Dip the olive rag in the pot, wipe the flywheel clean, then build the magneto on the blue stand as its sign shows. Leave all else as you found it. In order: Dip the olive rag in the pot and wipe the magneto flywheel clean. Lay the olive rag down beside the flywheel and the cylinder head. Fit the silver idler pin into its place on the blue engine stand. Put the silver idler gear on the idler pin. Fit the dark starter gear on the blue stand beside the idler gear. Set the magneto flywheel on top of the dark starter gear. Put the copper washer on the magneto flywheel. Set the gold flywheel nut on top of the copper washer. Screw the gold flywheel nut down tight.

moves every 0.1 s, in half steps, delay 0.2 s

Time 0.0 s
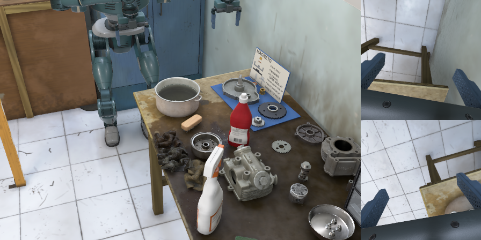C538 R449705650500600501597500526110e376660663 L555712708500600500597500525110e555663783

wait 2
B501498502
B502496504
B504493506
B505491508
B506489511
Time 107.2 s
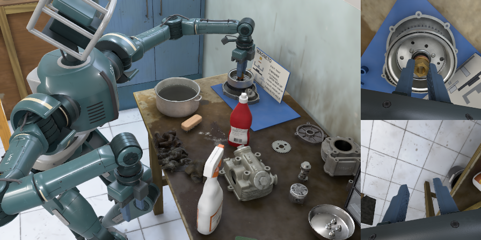C538 R470708421500600500561500579040e401670397 L566728623500600501570499572021e493681640

L500500504498606499500
L500500504498604499500
L500500504498604499500
L500500504498604499500
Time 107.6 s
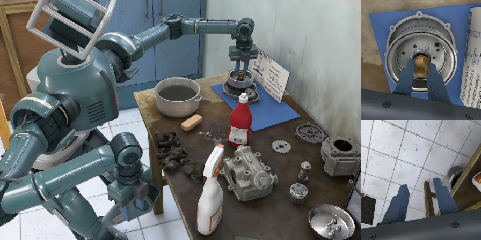C538 R470708421500600500561500579040e401669397 L566728622500600501600500501021e493681640

L500500504498604499500
L500500504498604499500
L500500504498604499500
L502500504500604500500
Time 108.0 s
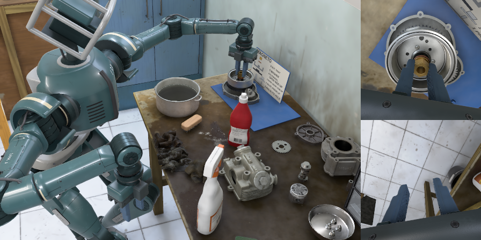C538 R470708421500600500561500579040e401669397 L566728622501600501572500431021e493681641

Re502500501 L502500504500598500510e500494500
L502500504498562499500
hold
L498500499500504500500
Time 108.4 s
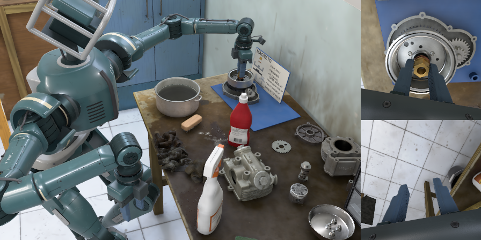C538 R470708421500600500561500579040e401669397 L566728623501600501509501400029e493681641

hold
hold
hold
L500502500500454500500
L500502500499408502500
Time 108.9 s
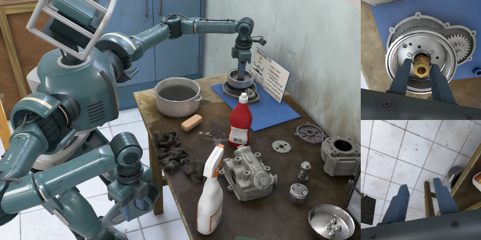C538 R470708421500600500561500579040e401669397 L566728623501600500504500400031e492680641

L500500500499388502500
L500500500500388500500
L500500500500388500500
L500500500499388502500
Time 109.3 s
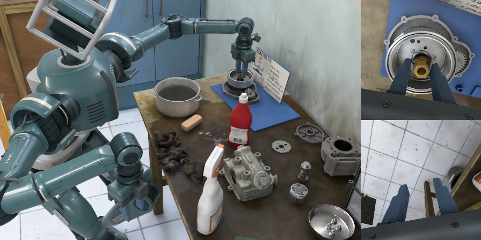C538 R470708421500600500561500579040e401669397 L566728623500600500546500411031e493681641

L500500500499388502500
L500500500500390500500e502496501
L500500500500390500500
L500500500499388502500
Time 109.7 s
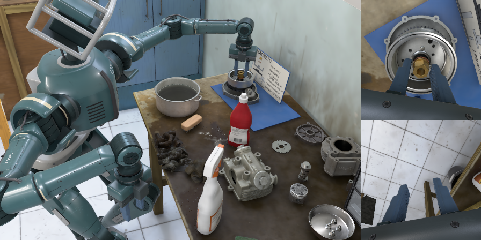C538 R470708421500600500561500579040e401669397 L566728623501600500599499484031e493681641

L500500500499388502500
L500500500499388502500
L500500500500388500500
Re499500502 L500500500500388500500e500494500
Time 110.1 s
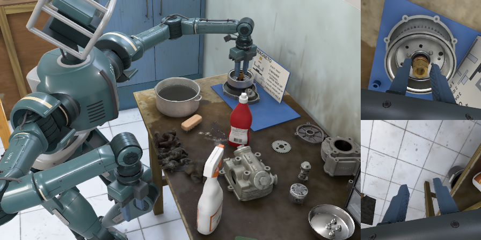C538 R470708421500600500561500579040e400669397 L566728623501600500578500562031e493681641

L500500500499388502500
L500498500499388502500
L500500500499388502500
L500500500500390500500
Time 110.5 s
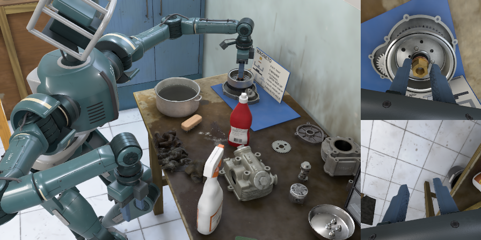C538 R470709421500600500561500579040e400669397 L566728623501600500507500600031e493681641

L499500502500388500500
L500500500500388500500
L500500500499388502500
L500500500499388502500
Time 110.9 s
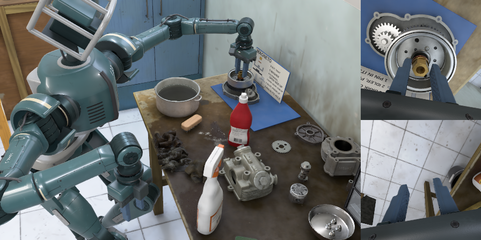C538 R470708421500600500561500579040e400669397 L566728623501600500432501573031e492681641

L500500500500388500500e502496501
L500500500500388500500
L500500500500388500500
L500502500499396502500
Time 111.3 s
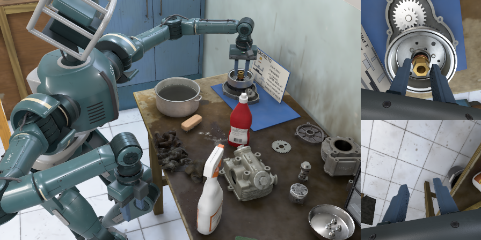C538 R470708421500600500561500579040e400669397 L566728623501600500400501499031e493681641

L500500500499434502500
L500498500500476500500
hold
L500500500500500500469
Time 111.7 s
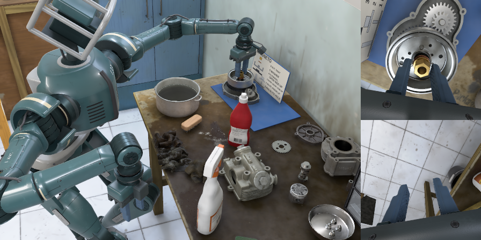C538 R470708421500600500561500579040e400669397 L566728623500600500424500435031e493681641

hold
hold
L502500501
L502500501501508498500
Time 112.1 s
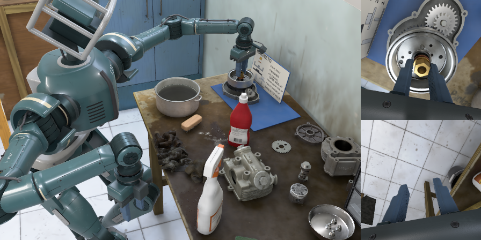C538 R470708421500600500561500579040e400669397 L566728623500600500425500434024e493681641

L502500501501546498500
L502500501501588498500
L502500501501608498500
L502500501501612498500e498494503
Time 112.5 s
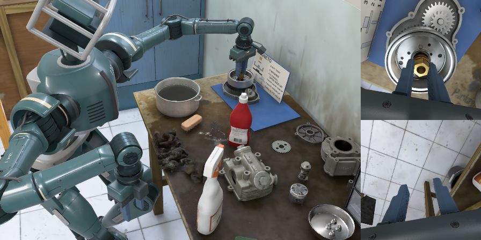C538 R470708421500600500561500579040e400669397 L566728623500600500417500445021e493681641

Re503508499 L500500500499612497500
L500500500499612497500
L500500500499612497500
L500500500499612497500
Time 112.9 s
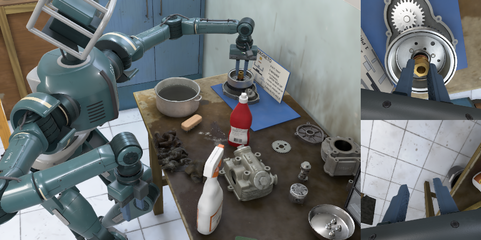C538 R470708421500600500561500579040e401669397 L566728623500600500403500523021e493681640

L497500501499612497500e497494505
L497500501499612497500
L497500501498610499500
L497500501498610499500
